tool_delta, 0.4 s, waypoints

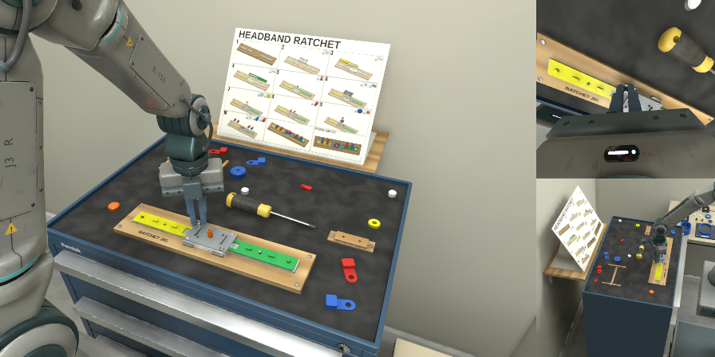R -139 499 586, 1 100 0, 99 -1 16, 8. Base. Camera 538, 0 57 82, 100 0 0

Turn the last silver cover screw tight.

R498505500500500590492 B500500500
